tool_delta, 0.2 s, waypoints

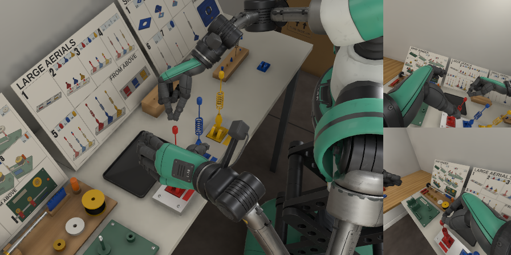R -47 792 723, -8 76 -65, -99 0 11, 0, tips 15 40 125, 17 50 125, 6 44 68, -10 41 61, -21 40 55. L -34 710 574, -4 57 82, 98 17 -6, 96, tips 15 12 123, 21 -106 124, 4 -106 125, -13 -107 122, -28 -104 102. Base. Camera 1081, 0 76 65, 100 0 0

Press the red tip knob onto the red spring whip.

R479512465500500500500t501506498i500496499m500500500r500500500l500500500 L501501500500500500500 B500500500
